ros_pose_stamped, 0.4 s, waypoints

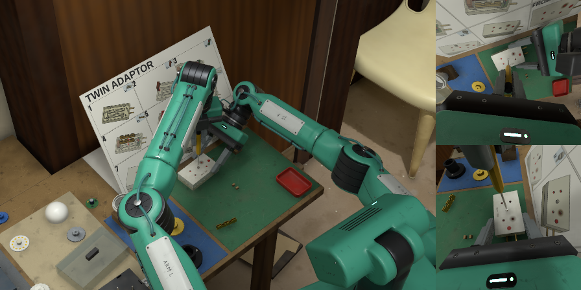R 761 -20 30, -28 73 -62, 93 36 0, 57. L 751 8 143, 0 0 -100, -19 -98 0, 13. Camera -382 518 1493, 60 -30 -74, -43 -90 2
right_pose: {position: {x: 0.7614, y: -0.0196, z: 0.0300}, orientation: {x: -0.510, y: -0.742, z: -0.245, w: 0.359}}
right_gripper: {position: 0.0574}
left_pose: {position: {x: 0.7514, y: 0.0077, z: 0.1427}, orientation: {x: 0.995, y: -0.096, z: 0.001, w: 0.002}}
left_gripper: {position: 0.0131}

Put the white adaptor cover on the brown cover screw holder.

right_pose: {position: {x: 0.7615, y: -0.0196, z: 0.0302}, orientation: {x: -0.509, y: -0.743, z: -0.247, w: 0.358}}
right_gripper: {position: 0.0475}
left_pose: {position: {x: 0.7505, y: 0.0066, z: 0.1435}, orientation: {x: 0.867, y: -0.498, z: 0.001, w: -0.003}}
left_gripper: {position: 0.0000}
